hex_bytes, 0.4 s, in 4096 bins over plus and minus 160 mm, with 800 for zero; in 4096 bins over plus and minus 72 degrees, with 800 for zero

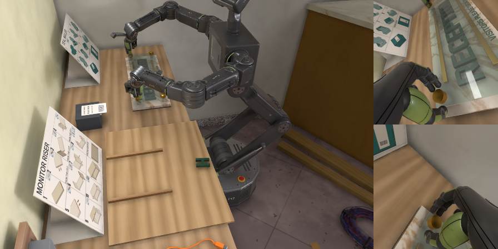R -339 920 1746, 1 100 0, -31 1 95, 35, tips 15 22 124, 24 71 125, 6 72 126, -10 40 65, -21 39 59. L -233 920 1288, 0 100 1, 45 1 -89, 35, tips 15 -22 124, 23 -72 125, 6 -72 125, -10 -40 64, -22 -39 58. Base. Camera 984, 1 65 76, 100 -1 0

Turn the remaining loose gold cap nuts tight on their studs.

8027FE798800800800A288008008008008008008008008008008008008008008007FD803798800800800A158008008008008008008008008008017F4816804801810800800800
